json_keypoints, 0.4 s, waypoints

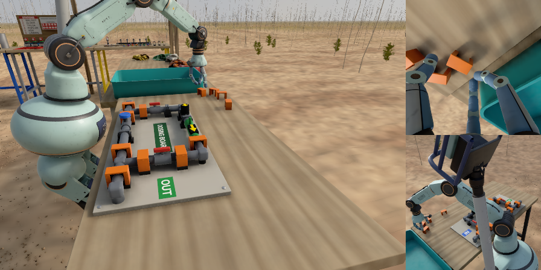R 533 270 888, 0 1 -100, -30 95 0, 49, tips 0 -79 147, 9 4 147, -8 5 146. Base. Camera 265 -1022 1197, 20 88 -43, 98 -22 -1
{"arm": {"points": [532.4, 269.8, 1008.2, 543.2, 237.4, 888.1, 522.2, 303.4, 888.4], "thumb": [0.0, -78.7, 146.7], "index": [8.7, 4.5, 146.9], "middle": [-8.0, 5.0, 146.4]}, "base": [0.0, 0.0, 0.000]}

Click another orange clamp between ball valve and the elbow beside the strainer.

{"arm": {"points": [533.9, 265.2, 973.1, 544.4, 233.0, 853.0, 524.1, 298.8, 853.3], "thumb": [0.0, -78.7, 146.3], "index": [8.2, 4.9, 146.5], "middle": [-8.2, 4.9, 146.2]}, "base": [-0.1, 0.0, 0.000]}
